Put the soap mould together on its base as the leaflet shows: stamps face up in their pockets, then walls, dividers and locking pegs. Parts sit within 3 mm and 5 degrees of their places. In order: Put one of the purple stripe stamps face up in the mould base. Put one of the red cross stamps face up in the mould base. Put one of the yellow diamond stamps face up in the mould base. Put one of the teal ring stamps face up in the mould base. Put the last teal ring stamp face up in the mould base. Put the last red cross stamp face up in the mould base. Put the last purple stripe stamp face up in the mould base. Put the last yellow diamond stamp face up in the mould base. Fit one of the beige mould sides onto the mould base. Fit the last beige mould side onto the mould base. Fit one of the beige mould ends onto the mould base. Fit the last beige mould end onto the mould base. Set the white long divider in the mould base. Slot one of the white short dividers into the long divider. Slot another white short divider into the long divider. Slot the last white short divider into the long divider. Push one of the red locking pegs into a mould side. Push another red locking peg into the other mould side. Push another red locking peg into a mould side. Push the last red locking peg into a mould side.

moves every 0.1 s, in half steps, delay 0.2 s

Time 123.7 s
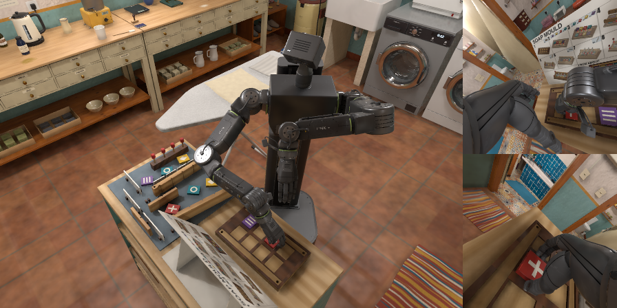C544 R535768406499600501571502430048t513507605i520567605m505567605r492536547l482535543e471728479 L539712423500600500508500600081t513510603i518411604m503410605r489410602l476412586e617659452

Rt500502500r500500503
Rr500500503l501499502
Rr500500502l501499503
R498478504500496500500
R495442510500492500500m499500500r500500502
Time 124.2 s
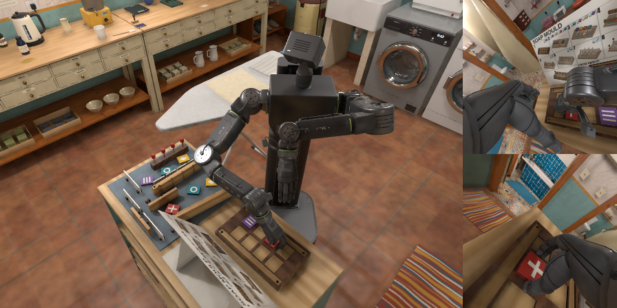C544 R535768406499600501571502430052t513507605i520571605m505573605r492535553l482533547e471728479 L539712423500600500508500600081t513510603i518411604m503410605r489410602l476412586e617659452

R480416527500486500500t500494500i500507500m500505500r500500501l500500501
R456410557498478500500
R433428585500472500500r500499501
R417450606500468500500m500501500
R407470614500468500500
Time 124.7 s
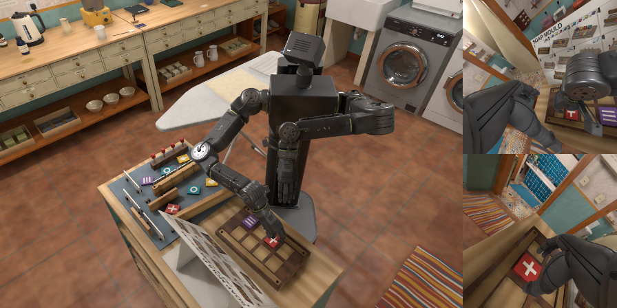C544 R531757411499600501577501436062t513503605i520577605m505577605r492535555l482533550e464722483 L539712423500600500508500600081t513510603i518411604m503410605r489410602l476412586e617659452

R404486619502466500500
R404494621502466500500
R404498621502466500500
R404498621502466500500
R404498621502466500500
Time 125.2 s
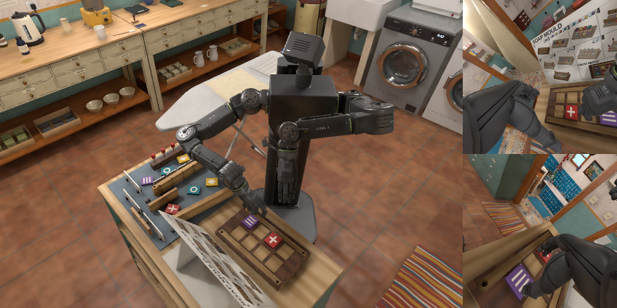C544 R513752434499600499589501454064t513501605i520577605m505578605r492534556l482533550e447714505 L539712423500600500508500600081t513510603i518411604m503410605r489410602l476412586e617659452

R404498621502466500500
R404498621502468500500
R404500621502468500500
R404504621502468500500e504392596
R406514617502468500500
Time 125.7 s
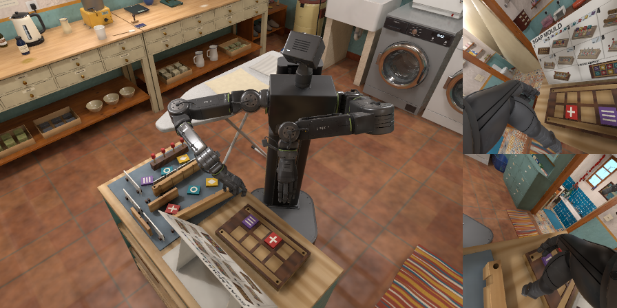C544 R493752457499600499597501475064t513501605i520577605m505578605r492534556l482533550e441694530 L539712423500600500508500600081t513510603i518411604m503410605r489410602l476412586e617659452

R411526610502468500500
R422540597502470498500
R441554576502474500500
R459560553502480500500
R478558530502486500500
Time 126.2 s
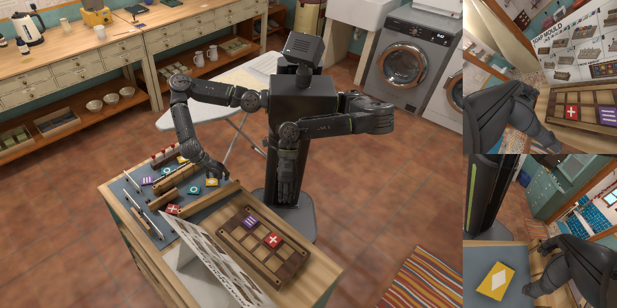C544 R476756479500600499600500497064t513501605i520577605m505578605r492534556l482533550e443680543 L539712423500600500508500600081t513510603i518411604m503410605r489410602l476412586e617659452

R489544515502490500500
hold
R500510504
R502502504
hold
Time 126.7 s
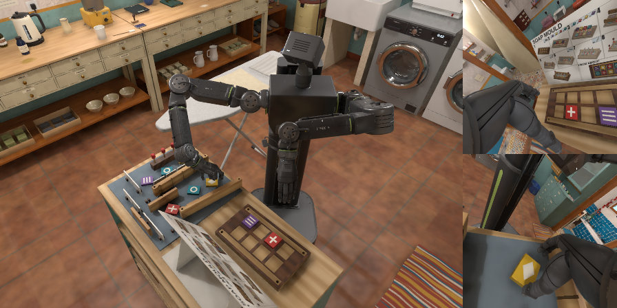C544 R472766484501600500600499505064t513501605i520577605m505578605r492534556l482533550e442682541 L539712423500600500508500600081t513510603i518411604m503410605r489410602l476412586e617659452

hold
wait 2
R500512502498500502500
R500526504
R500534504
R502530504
